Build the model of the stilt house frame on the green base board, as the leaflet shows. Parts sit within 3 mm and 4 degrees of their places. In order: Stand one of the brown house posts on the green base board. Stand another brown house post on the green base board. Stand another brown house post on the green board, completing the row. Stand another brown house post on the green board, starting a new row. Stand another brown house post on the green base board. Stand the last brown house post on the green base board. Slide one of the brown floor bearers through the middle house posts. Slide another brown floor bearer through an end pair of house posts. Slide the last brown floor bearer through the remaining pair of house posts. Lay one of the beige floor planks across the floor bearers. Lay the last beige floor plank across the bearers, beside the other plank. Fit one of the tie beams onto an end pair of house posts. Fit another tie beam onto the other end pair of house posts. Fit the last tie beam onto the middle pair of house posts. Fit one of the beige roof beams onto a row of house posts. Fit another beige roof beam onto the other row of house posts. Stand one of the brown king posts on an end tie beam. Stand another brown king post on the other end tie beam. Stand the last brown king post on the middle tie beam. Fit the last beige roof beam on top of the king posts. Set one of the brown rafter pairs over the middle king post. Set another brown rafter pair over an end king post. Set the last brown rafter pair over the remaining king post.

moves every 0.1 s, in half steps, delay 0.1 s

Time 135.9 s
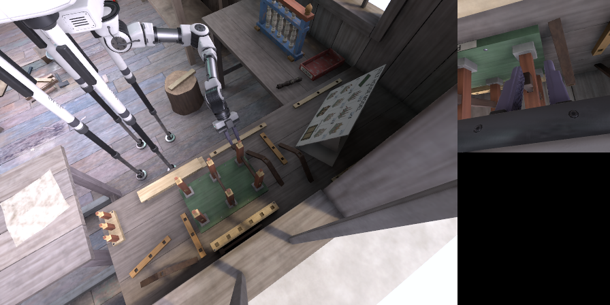C563 R498713373534576445585500553028e457663493

R514498476
R514498478
R512500482
hold
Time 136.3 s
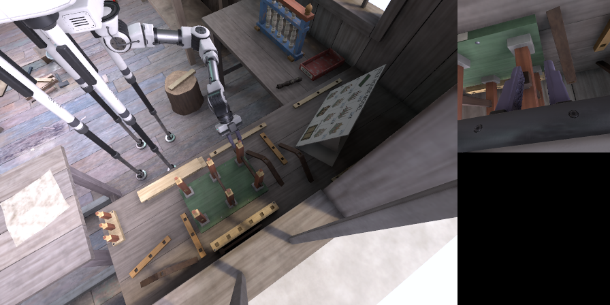C563 R501713368534576445585500553028e458663488

hold
R500500500
hold
R500496500e502492502
R498476504e504482506
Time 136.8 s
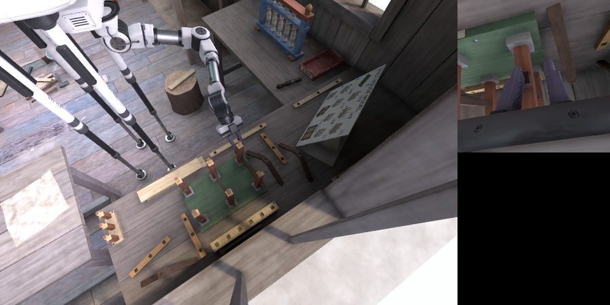C563 R501713368534576445585500553028e458663488

R494450510e504472514
R492420514e504460520
R490402516e506446518
R488390518e504442522
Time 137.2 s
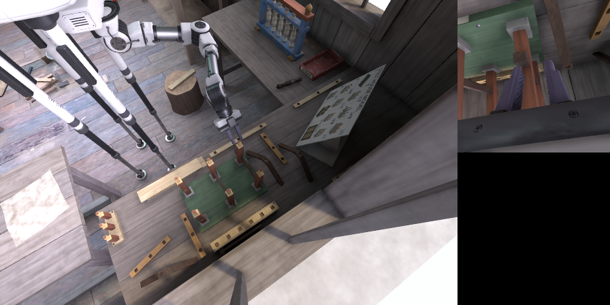C563 R499695371535576445585500553028e459655491

R490388516498500498472e502442520
R500386500494504490500e502448512
R510388480490510478500e504454498
R523394452483516464500
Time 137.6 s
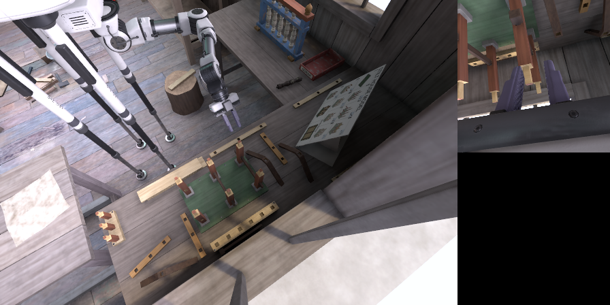C563 R499675372539571441586496551025e459644494

R529400433477522452500
R525404422475526446500
R513406424475528442500
R495408428477532442500e504500478
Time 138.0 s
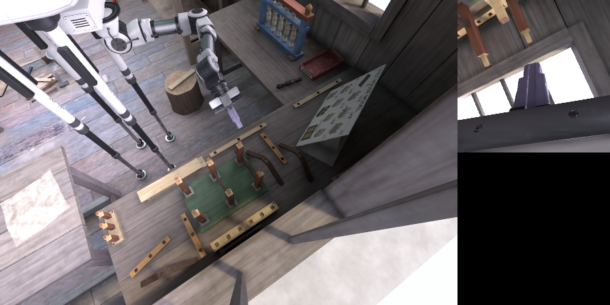C563 R504654357548544424587470539000e461644489

R483412434479534444500e506492486
R467416439483536444500
R455424443485538444500
R445430449487540444500
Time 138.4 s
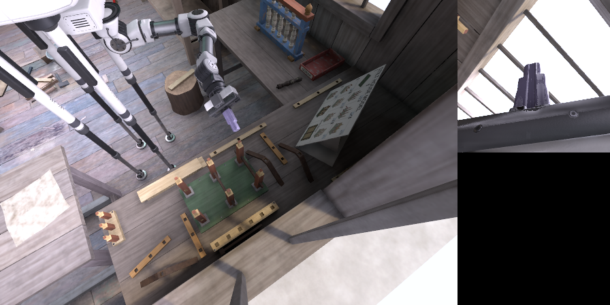C563 R497635343537512408574437521000e461641485

R435442455489540446500
R427454463493542448500
R421464468495542448500
R414474474497544448500
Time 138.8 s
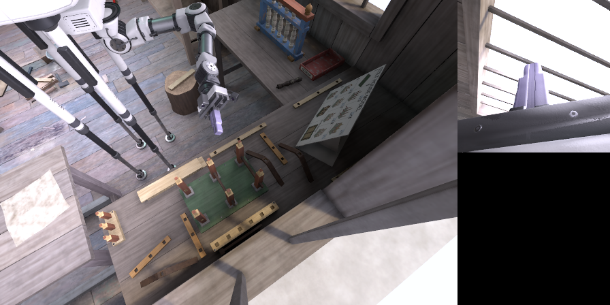C563 R484626336514499401552415508000e461631482

R410488480499544448500
R412500488503546450500
R414514496507546450500
R418524502509546450500
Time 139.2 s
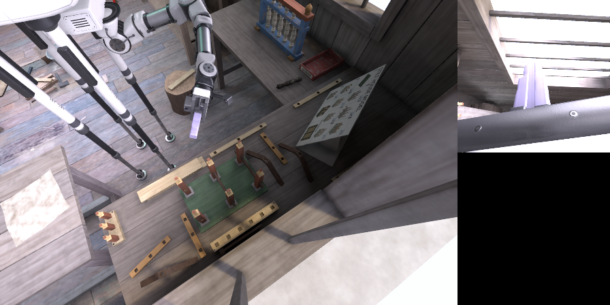C563 R463626332478504403513401493000e459616478

R420534510511546450500
R430544519515546452500
R435552527517546452500e492468478
R445560533519544454500e500488482
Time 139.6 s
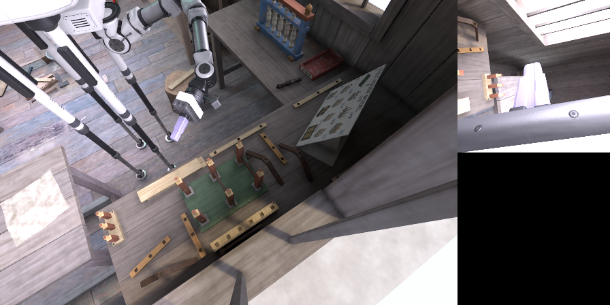C563 R450634335455522413479403486000e455606473

R457568541523544454500e502498484
R469572549527544454500e500502482
R483570556529544455500e500504482
R497568562531542455500e500504482
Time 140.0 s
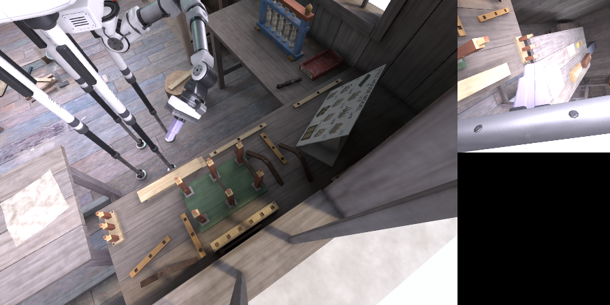C563 R442648344444552436444419483000e456606469

R509564568533540455500e502506482
R523558574537538457500e504510484
R535550579541536457500e504510482
R546540581543534457500e502508480
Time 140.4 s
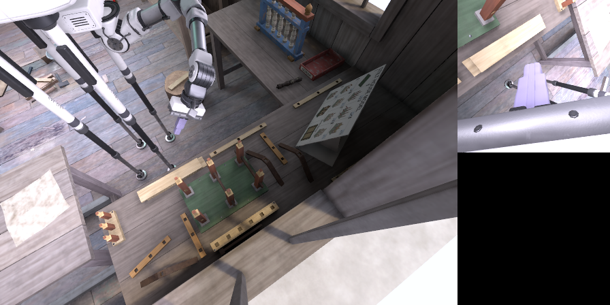C563 R446661359452582468418445484000e457608466

R556528585545532459500e502510480
R564514587547530459500e498502478
R568500587549526459500e496494478
R572486585551522461500e488476476
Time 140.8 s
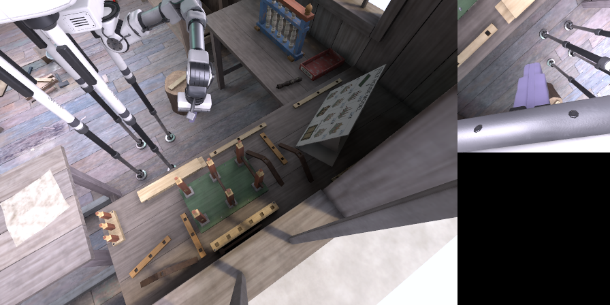C563 R459665377476597505403477490000e456608463

R570480581549518463500
R553496561537512473500
R533514537522508482500
R514516516510504492500
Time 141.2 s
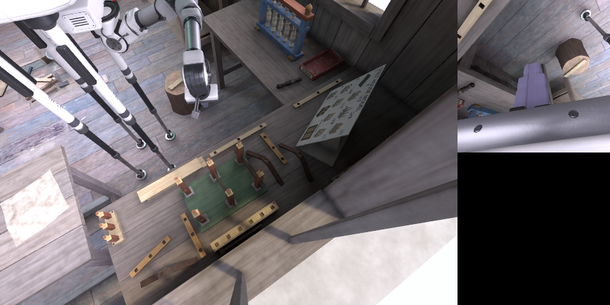C563 R470665390498595531400499496000e454603460

R504508506
hold
hold
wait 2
B503500497
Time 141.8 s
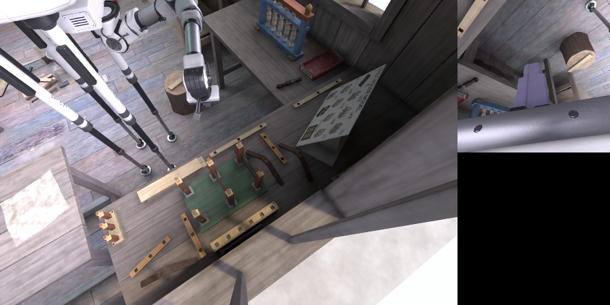C563 R471666390499594533400500497000e454603460

B511500489
B524501476
B537501464
B548501453
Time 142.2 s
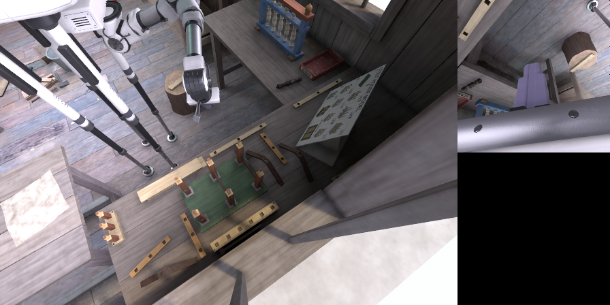C563 R473666385501594533400500501000e462603453

B556500444
R500500498 B562500437
B567499433
B568499431
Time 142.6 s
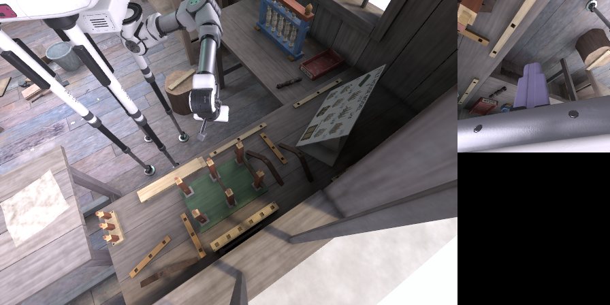C563 R484666360507594532402500520000e484603431

B567499433
B563500437
B556500443
B547500451
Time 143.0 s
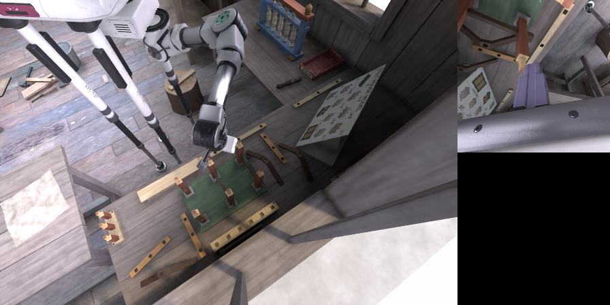C563 R489666337512594531407500536000e502603404

B537500462
B526500474
B513500487
B506502493
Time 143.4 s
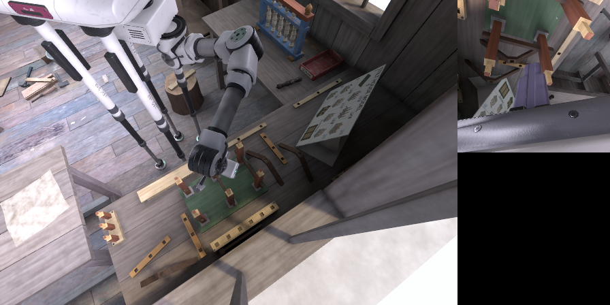C563 R490666322515594529411500545000e508603391

B510508487
B521514474
B533520461
B543525451
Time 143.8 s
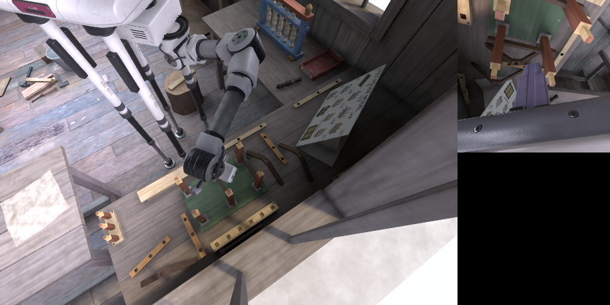C563 R489666318517594528414500551000e512603385

B551529442
B556531435
B559532432
B560533431
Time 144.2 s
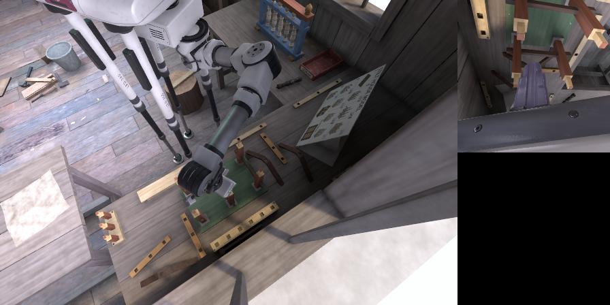C563 R488666308521594525423500564000e522603368

B558532432
B554530436
B548527444
B540523453
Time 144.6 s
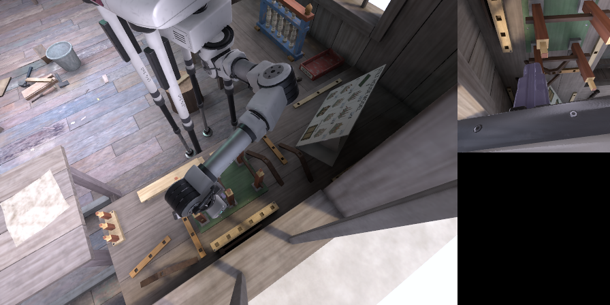C563 R484666295525594521437500577000e529603348

B531518463
B520512475
B510506488
hold
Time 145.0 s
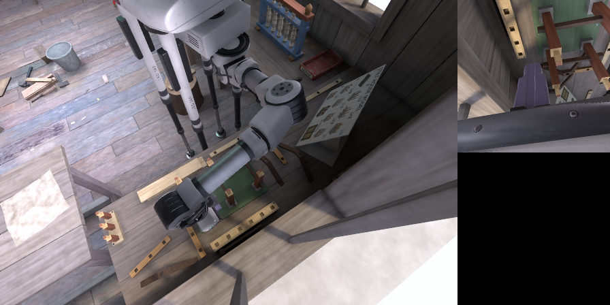C563 R481666289527594518444500583000e531603339

hold
R500500500
hold
hold
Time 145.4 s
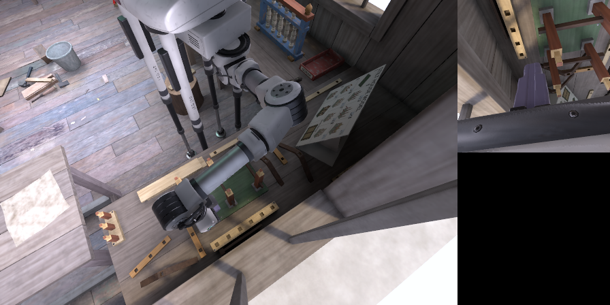C563 R481666289527594518444500583000e531603339

hold
R504522490496500494500
R508548478492500490500
R511578466488502484500
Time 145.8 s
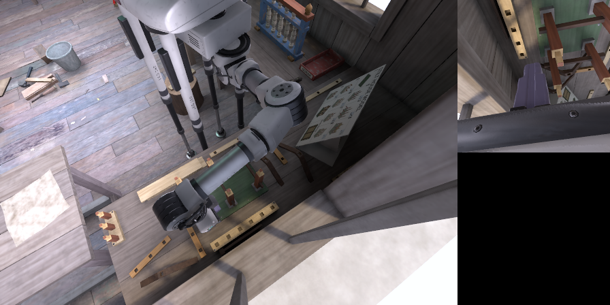C563 R482669287530594517444503583000e530605338

R515592458486502480500
R515602454484502478500
R517604452484500478500
R517606454486500480500
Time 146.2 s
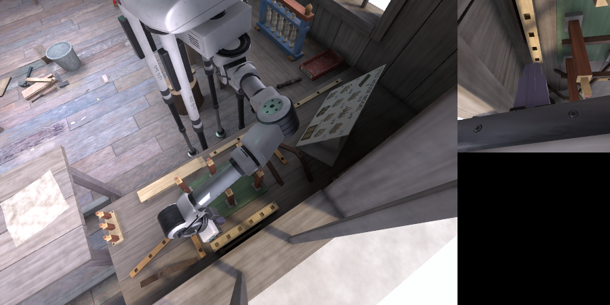C563 R484689279543590508446518582000e523614332

R517606456488502484500
R517604460490502490500
R517600464492502494500
R515582472
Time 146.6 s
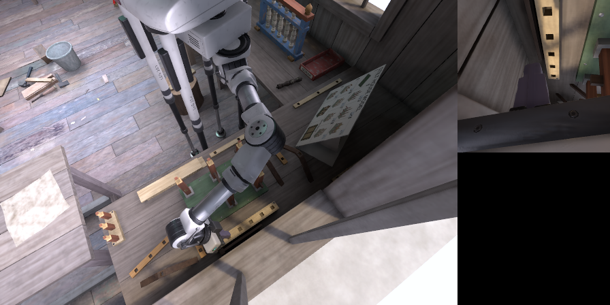C563 R488711271552585502449529581000e517627327

R510558480
R506530490
R502510496500500500500
hold
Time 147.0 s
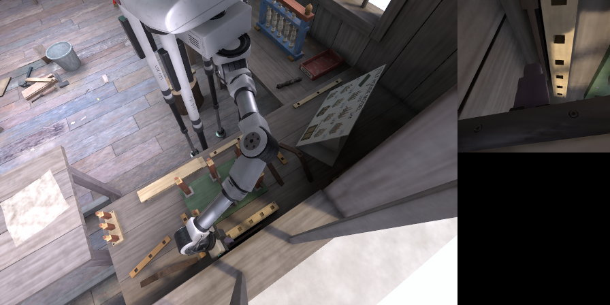C563 R490721267553585501450531581000e515633326

hold
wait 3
R498500502
hold
hold
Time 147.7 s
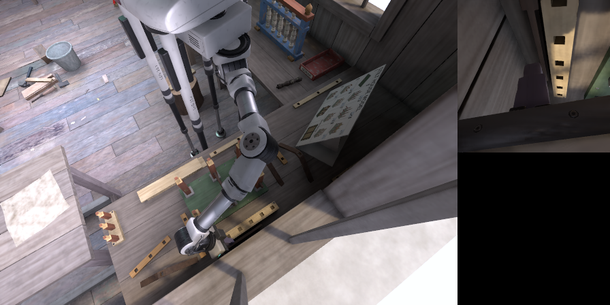C563 R489721268553585501450531581000e515633326

hold
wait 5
R500518492
R498534486498502502500
R496546484500502504500
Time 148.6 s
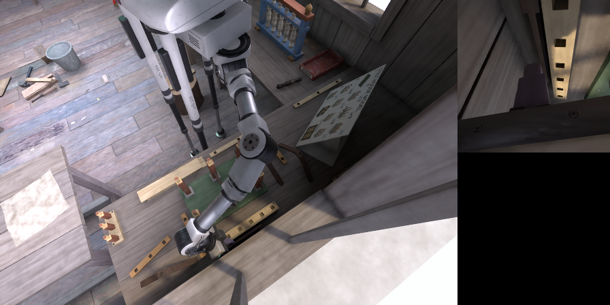C563 R489726266552585500450531581000e514635326

R498542484500502504500
R498534488
R500520492
R500514496
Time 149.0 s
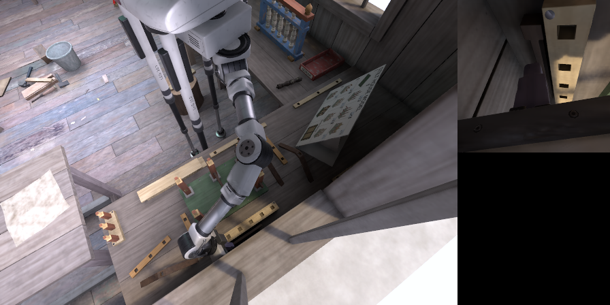C563 R489732264551586500450530581000e512640325

R500510498
R500506498
hold
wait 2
R510504506
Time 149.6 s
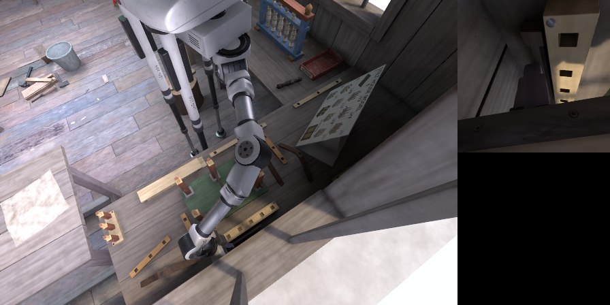C563 R489733263551586500450530581000e511641325

R530504519
R549504529
R563504535
R569504541
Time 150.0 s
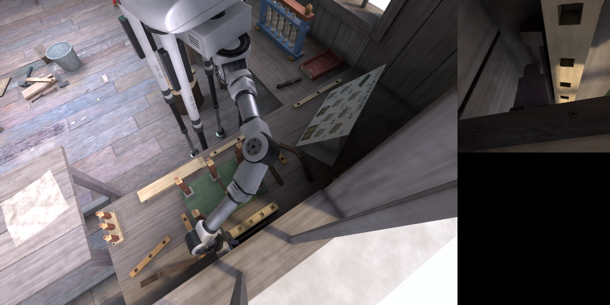C563 R497733268551586500450530581000e521638327

R571504543
R569504543
R569504543
R571504543
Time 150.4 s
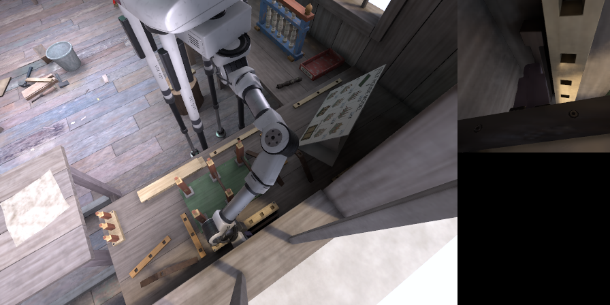C563 R511732276550586499450530581000e534633332

R571504545
R571504543
R569504543
R571504545
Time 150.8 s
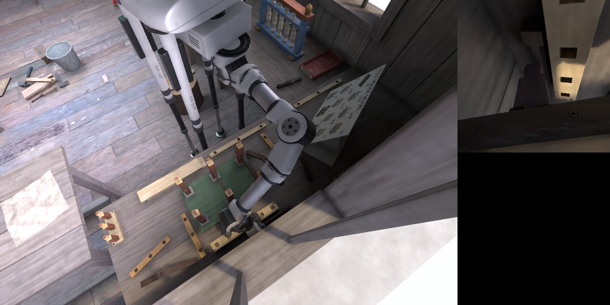C563 R524732284550586499450531581000e545629339

R569504545
R569504545
R569504545
R571504545504498498500
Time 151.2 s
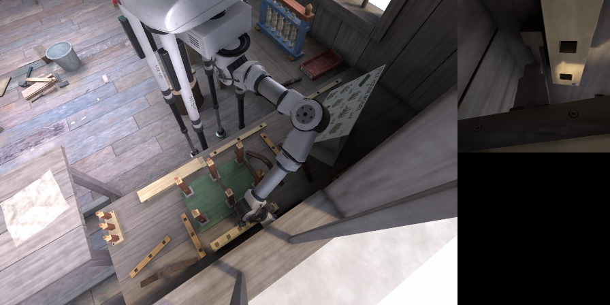C563 R539732294551586499450531581000e555625347

R571504545
R569504543502500500500
R569504545
R569504545
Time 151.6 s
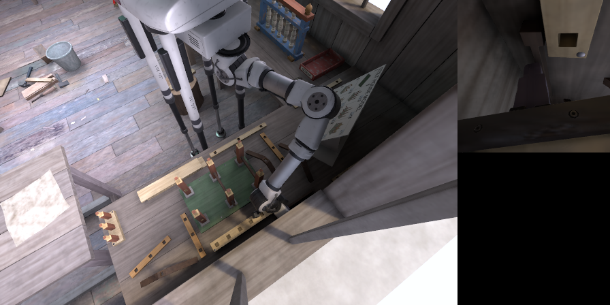C563 R551732301551586499450530581000e563621356

R569504545
R561502541
R553502535
R538504525
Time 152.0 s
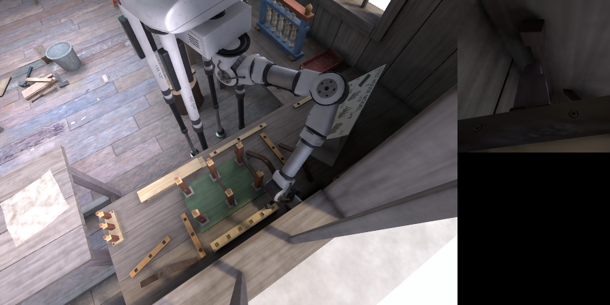C563 R565732309551586499450530581000e569618365

R520504514
hold
hold
hold
R498484500502498498531e506502508
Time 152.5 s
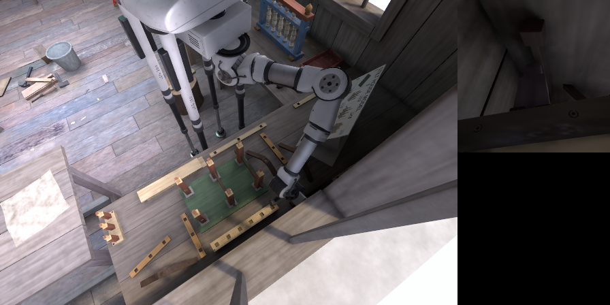C563 R566732310551586499450530581000e570618366

R490468500506496496500e508504510
R466464495514494486500e494526480
R444476493520490476500e469540439
R446494487518492476500
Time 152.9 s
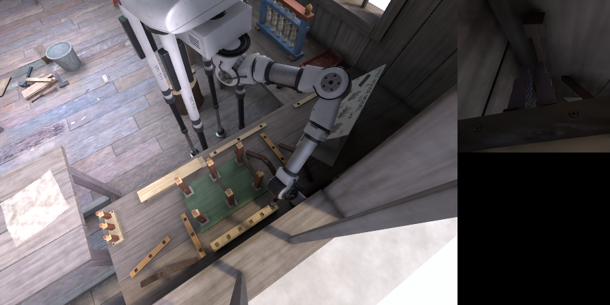C563 R562727310556583506449528582022e568622362

R466508489514494482500
R486510496
hold
hold
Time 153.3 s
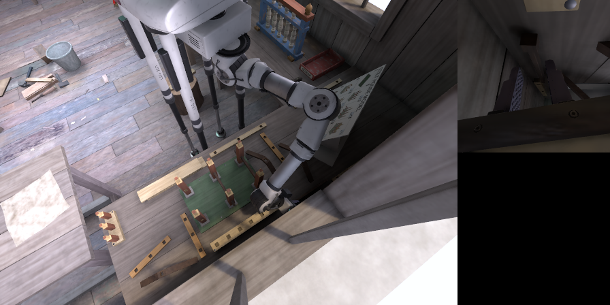C563 R556728309564576515449526582031e563626355

hold
R502520494
R504536488498500500500
R504542488
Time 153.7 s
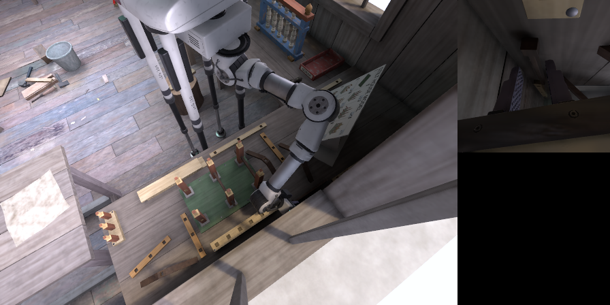C563 R556731308564576515449526582031e562629353

R504532490
R502518494
R500506498
hold
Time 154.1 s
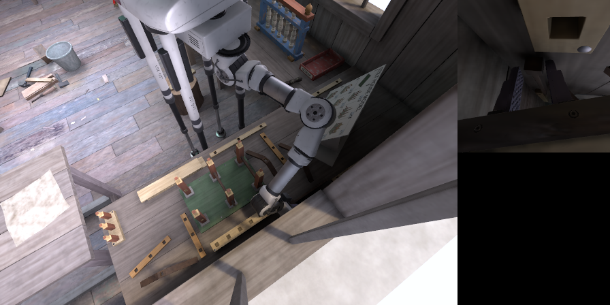C563 R556736306564576515449527582031e561632352

R500504500500500500469
hold
hold
hold
hold
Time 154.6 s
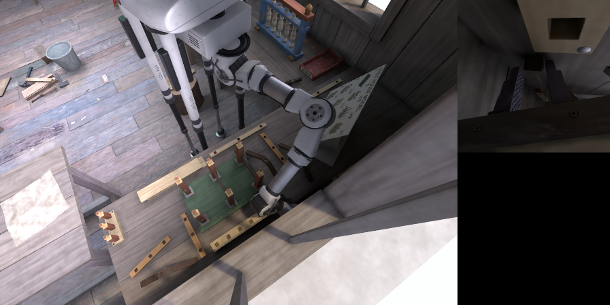C563 R556736306564575515449527582022e561633352

hold
hold
hold
R498476504
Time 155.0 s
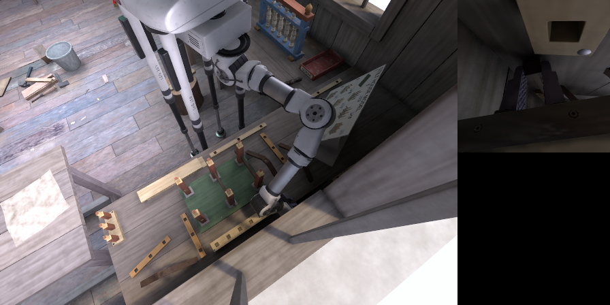C563 R556736306564576515449527582021e561633352

R496448508
R494416512
R492398514
R490386516
